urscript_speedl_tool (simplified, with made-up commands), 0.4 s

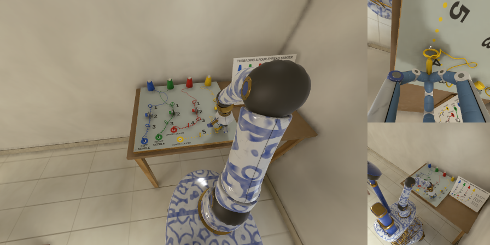R 230 609 459, 23 96 15, -3 -15 99, 1, tips 0 -7 133, 7 5 133, -7 5 133. Base. Head -6 51. Camera 1426, 0 78 62, 100 0 0

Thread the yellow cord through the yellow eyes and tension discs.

speedl(in_tool([0.014, -0.005, 0.002, 0.02, 0.03, 0.00]), a=5)
rq_move(255)
set_thumb([0.000, 0.000, 0.000])
set_index([0.000, 0.000, 0.000])
set_middle([0.000, 0.000, 0.000])
set_base([0.000, -0.001, -0.002])
set_head([0.00, 0.00])
